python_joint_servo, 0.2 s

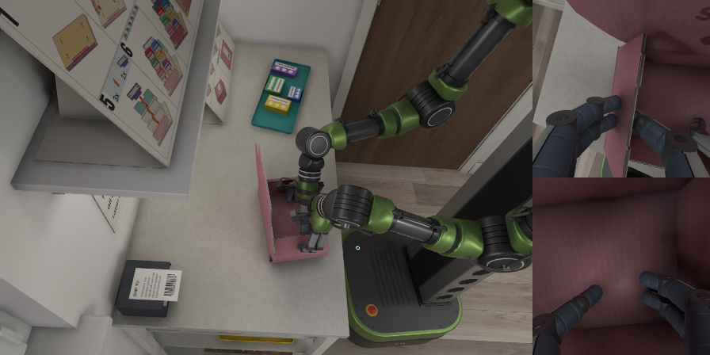R joints -15 7 83 38 -76 94, 515 -40 821, 14 -1 -99, 7 -100 2, 40, tips 0 -29 145, 12 28 146, -12 29 146. L joints -13 2 104 23 -84 106, 521 112 911, 24 21 -95, 13 -97 -19, 0, tips 0 8 145, 12 -8 146, -12 -10 146. Torso joints 709. Base. Camera 712 508 1823, -10 -55 -83, -99 8 7
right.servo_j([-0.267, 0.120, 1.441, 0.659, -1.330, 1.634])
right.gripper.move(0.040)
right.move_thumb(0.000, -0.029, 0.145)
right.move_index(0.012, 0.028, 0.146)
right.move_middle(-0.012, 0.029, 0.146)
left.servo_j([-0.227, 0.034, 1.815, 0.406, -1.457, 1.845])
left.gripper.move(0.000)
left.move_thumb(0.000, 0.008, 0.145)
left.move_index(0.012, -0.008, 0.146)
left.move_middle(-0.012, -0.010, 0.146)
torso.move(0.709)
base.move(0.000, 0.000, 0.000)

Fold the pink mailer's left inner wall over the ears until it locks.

right.servo_j([-0.264, 0.120, 1.401, 0.663, -1.300, 1.605])
right.gripper.move(0.025)
right.move_thumb(0.000, -0.024, 0.145)
right.move_index(0.012, 0.027, 0.146)
right.move_middle(-0.012, 0.023, 0.147)
left.servo_j([-0.268, 0.052, 1.800, 0.393, -1.443, 1.883])
left.gripper.move(0.001)
left.move_thumb(0.000, -0.001, 0.141)
left.move_index(0.012, -0.002, 0.144)
left.move_middle(-0.012, -0.002, 0.143)
torso.move(0.708)
